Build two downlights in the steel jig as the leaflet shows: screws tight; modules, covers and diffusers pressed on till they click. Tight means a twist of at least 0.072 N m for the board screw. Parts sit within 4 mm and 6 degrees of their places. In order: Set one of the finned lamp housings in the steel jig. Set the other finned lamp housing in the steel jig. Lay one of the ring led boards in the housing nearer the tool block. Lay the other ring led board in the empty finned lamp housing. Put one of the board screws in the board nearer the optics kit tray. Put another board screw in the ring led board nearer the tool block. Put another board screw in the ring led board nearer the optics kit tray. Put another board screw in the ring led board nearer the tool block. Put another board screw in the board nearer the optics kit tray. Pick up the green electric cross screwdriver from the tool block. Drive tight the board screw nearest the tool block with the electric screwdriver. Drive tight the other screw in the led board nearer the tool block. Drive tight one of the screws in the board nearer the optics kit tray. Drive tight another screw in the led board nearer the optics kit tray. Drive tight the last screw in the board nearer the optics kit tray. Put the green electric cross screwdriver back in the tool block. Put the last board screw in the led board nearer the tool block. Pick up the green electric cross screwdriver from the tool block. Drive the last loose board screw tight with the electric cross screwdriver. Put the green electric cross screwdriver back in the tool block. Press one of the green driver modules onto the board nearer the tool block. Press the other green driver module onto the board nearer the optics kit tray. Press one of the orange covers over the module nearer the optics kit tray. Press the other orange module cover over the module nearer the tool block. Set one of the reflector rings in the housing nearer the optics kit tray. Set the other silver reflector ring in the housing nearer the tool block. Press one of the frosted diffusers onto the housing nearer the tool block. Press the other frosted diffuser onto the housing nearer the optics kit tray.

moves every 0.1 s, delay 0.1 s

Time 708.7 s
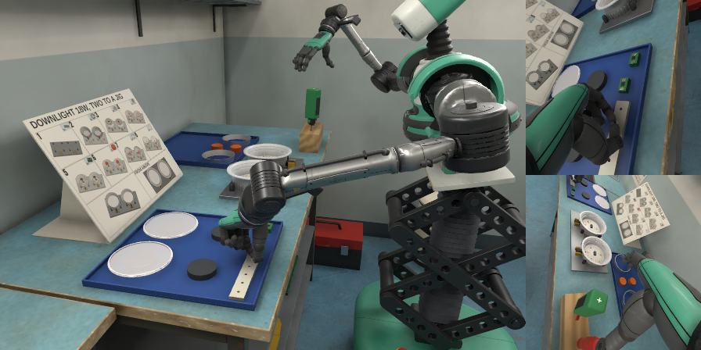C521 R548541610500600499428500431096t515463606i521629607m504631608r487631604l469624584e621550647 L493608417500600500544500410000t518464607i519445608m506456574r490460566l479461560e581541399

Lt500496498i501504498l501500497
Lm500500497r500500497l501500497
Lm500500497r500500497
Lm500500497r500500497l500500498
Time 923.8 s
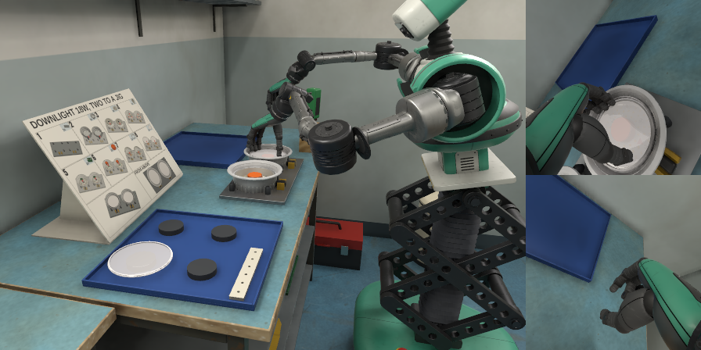C521 R514582633499600500409499541018t515523624i515570626m506544575r490540566l479539559e618530647 L503595556498600501572502431077t515500625i521408625m504408625r487407622l472406607e536563456

Lt500491500i500505500m500502500
Lt500488501i500506501m500503501
Lt500490501i500504501m500502501
Lt500492501i500502501
Lt500494501i500502500m500501501
L499502500500500499500t500493501m500502501
L500505499499500499500t500492501i500503500
L500504499499500499500t500491500i500503500m500503500
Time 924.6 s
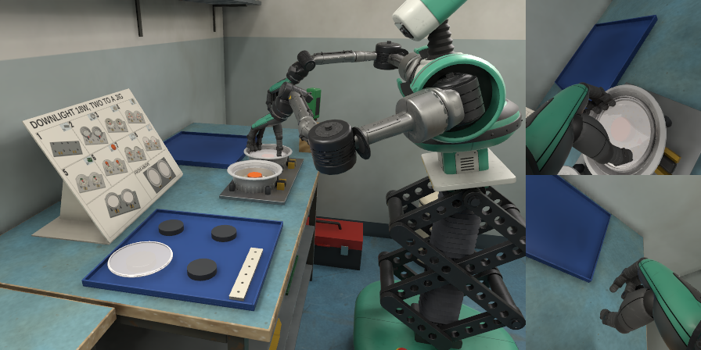C521 R514582633499600500409499541018t515523624i515570626m506544575r490540566l479539559e618530647 L503595556499600501573501431076t515499625i521409626m504408625r487407622l472406607e536563456

L501502498t500494500
L501498498t500496500i500501500m500502500
L500494499t500500499i500499500m500501500
L500493500t500507499i500496499m500498500
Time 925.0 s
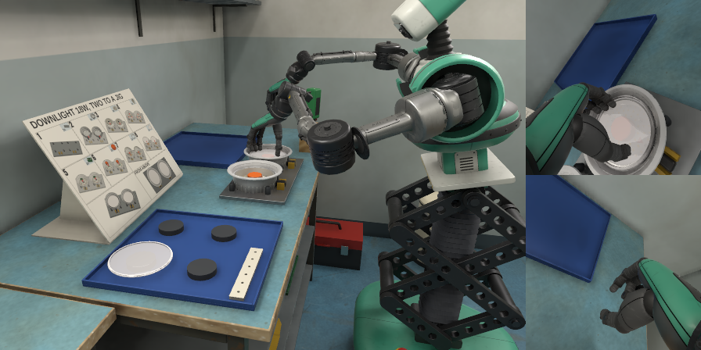C521 R513582633499600500409499541018t515523624i515570626m506544575r490540566l479539559e618530647 L503595555500600500573500431066t515492625i521412626m504410625r487407622l472406607e536563456

hold
Li500497500
L500499500
hold
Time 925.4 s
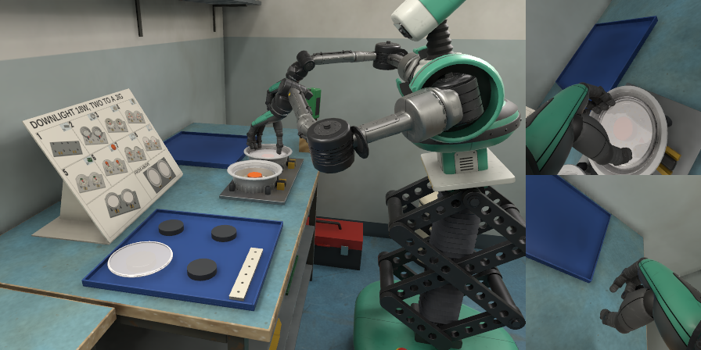C521 R513582633499600500409499541018t515523624i515570626m506544575r490540566l479539559e618530647 L503593555500600500573500431075t515498624i521408625m504408625r487407622l472406607e536562456

R500500500 L499497498t500503500i500498500m500497500r500498500l500498499
L497488493500498500500t500509500i500492500m500492500r500492500l500494497
L493481484500496500500t500513499i500488499m500487500r500488500l500492496
L486486468500493500500t500516496i500484496m500483498r500484497l500486492
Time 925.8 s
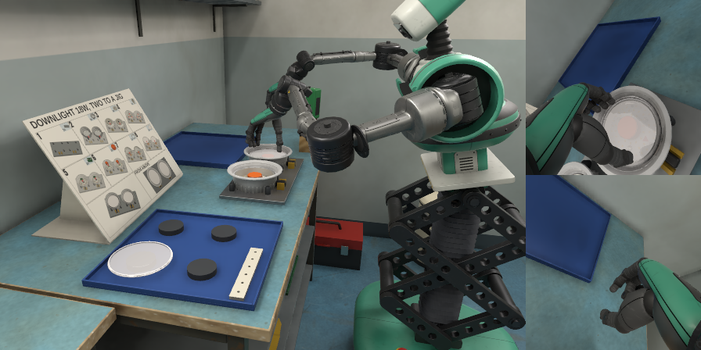C521 R513582633500600500409499541018t515523624i515570626m506544575r490540566l479539559e618530647 L502590554500600500574500432086t515504624i521402626m504403625r487402622l472404607e536561455

L479496455500490500500t500516493i500484492m500482494r500482493l500484489
L477501448500488500500t500517491i500486492m500486492r500482490l499482487
L476502448500488500500t499513493i500488492m500488492e512495464
L476503448499488500500t498507496m500493495
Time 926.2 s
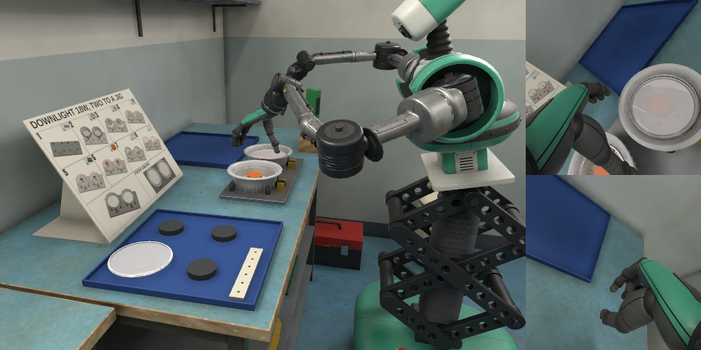C521 R513582633500600500409499541018t515523624i515570626m506544575r490540566l479539559e618530647 L494588535500600500583500444096t515524617i521384618m504383619r487381614l472387596e539560443

L476503448499488500500t500503498i500496497
L476503447500487500500
L476502447500487500500
L476502448500488500500
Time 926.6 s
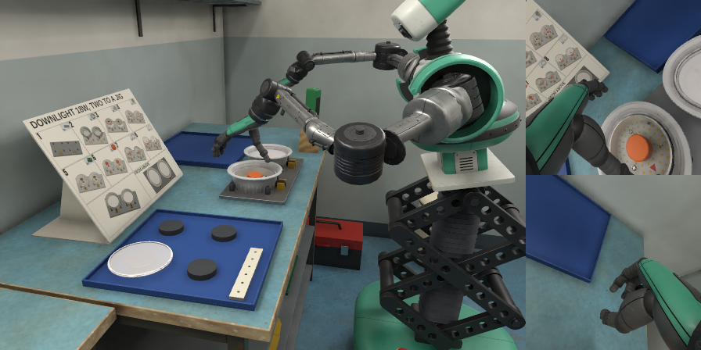C521 R513582633499600500409499541018t515523624i515570626m506544575r490540566l479539559e618530647 L485589516500600500591500458096t515528614i521378614m504377615r487377611l472383592e545558430

L476502448499488500500e514492479
L475502448499488500500e513491481
L476502448500488500500
L476503448500488500500
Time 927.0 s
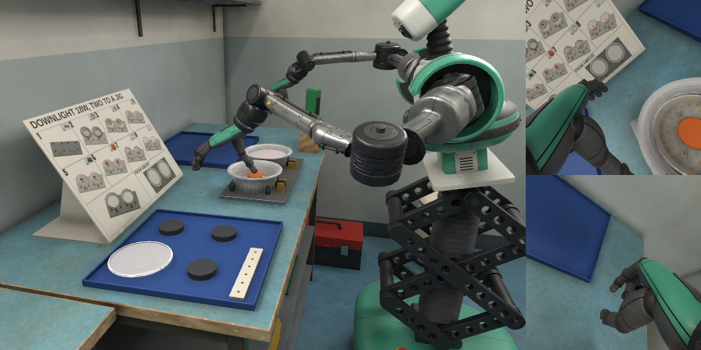C521 R513582633499600500409499541018t515523624i515570626m506544575r490540566l479539559e618530647 L474590491500600500597500476096t515529614i521378614m504377615r487377611l472383592e551555421

L476502448500488500500
L476502448500488500500
L476502447500487500500
L476503448499488500500
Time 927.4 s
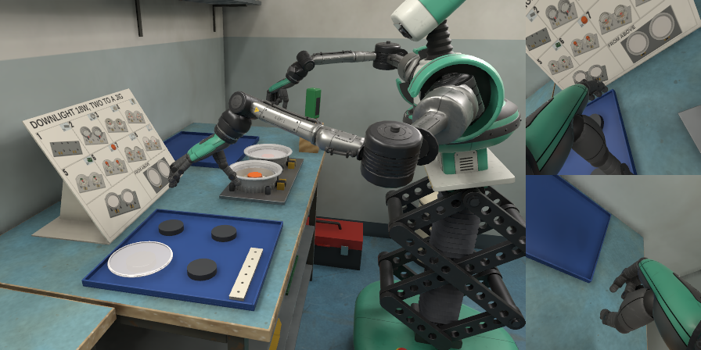C521 R513582633499600500409499541018t515523624i515570626m506544575r490540566l479539559e618530647 L463591469500600501600500494096t515529614i521378614m504377615r487377611l472382592e555554416

L476502448499488501500
L476502448499488501500e499496500
L476502448500487501500e495496503
L476502448500487501500e493498506
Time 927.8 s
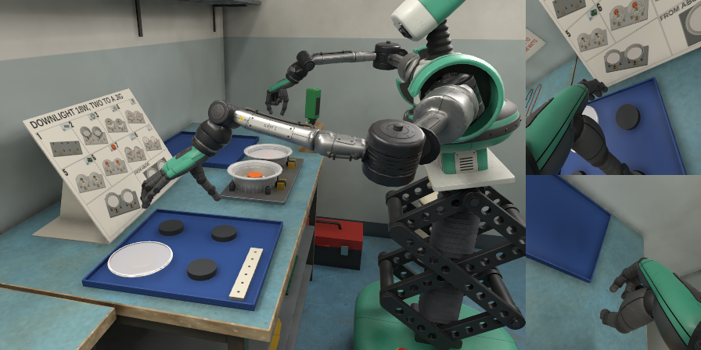C521 R513582633499600500409499541018t515523624i515570626m506544575r490540566l479539559e618530647 L453592447501600500599499512096t515529614i521378614m504377615r487377611l472382592e555553415

L476503448499488500500e490499510
L476502450499489500500
L478503455499489501500
L483505465500491501500
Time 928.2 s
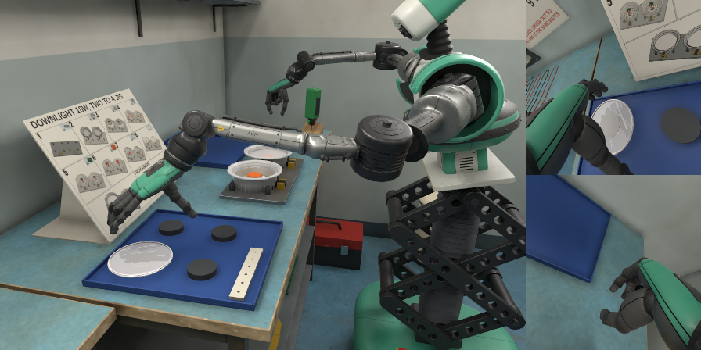C521 R513583633500600500409499541018t515523624i515570626m506544575r490540566l479539559e618530647 L443593425501600501596499529096t515529614i521378614m504377615r487377611l472382592e551552419

L488506476499494501500
L494504488499497501500
hold
hold
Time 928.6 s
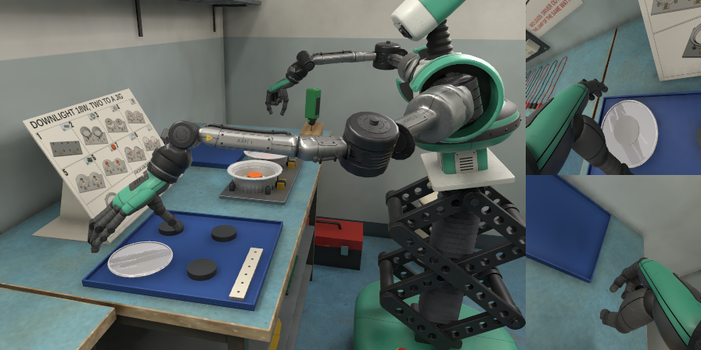C521 R513583633500600500409499541018t515523624i515570626m506544575r490540566l479539559e618530647 L439595416500600501593499536096t515529614i521378614m504377615r487377611l472382592e547552424

hold
hold
L500509500
L500518499
